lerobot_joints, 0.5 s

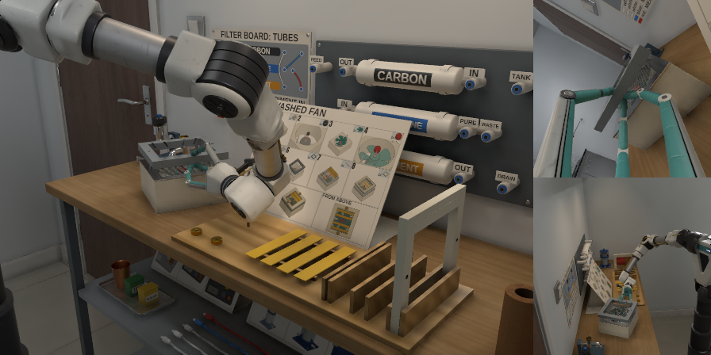R joints 38 74 -82 86 -153 -56 36, 483 -254 123, 56 83 3, -2 4 -100, 10, tips 0 -22 198, 5 5 196, -3 5 197. Torso joints 479. Base. Camera -600 -951 513, 86 39 -32, 41 -91 -1
{"j1.pos": 38.5, "j2.pos": 73.8, "j3.pos": -82.4, "j4.pos": 85.9, "j5.pos": -153.2, "j6.pos": -56.5, "j7.pos": 35.9, "grip.pos": 6, "thumb_x.pos": 0.0, "thumb_y.pos": -21.5, "thumb_z.pos": 198.3, "index_x.pos": 5.1, "index_y.pos": 4.7, "index_z.pos": 196.1, "middle_x.pos": -3.3, "middle_y.pos": 5.0, "middle_z.pos": 196.7, "t1.pos": 479.3, "forward.pos": 0.0, "left.pos": 0.0, "turn_left.pos": 0.0}

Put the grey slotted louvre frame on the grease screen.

{"j1.pos": 39.8, "j2.pos": 74.9, "j3.pos": -83.1, "j4.pos": 87.8, "j5.pos": -155.3, "j6.pos": -52.6, "j7.pos": 37.6, "grip.pos": 24, "thumb_x.pos": -1.0, "thumb_y.pos": 23.4, "thumb_z.pos": 177.4, "index_x.pos": -11.0, "index_y.pos": -26.4, "index_z.pos": 181.1, "middle_x.pos": 16.2, "middle_y.pos": -27.7, "middle_z.pos": 179.7, "t1.pos": 479.3, "forward.pos": 0.0, "left.pos": 0.0, "turn_left.pos": 0.0}
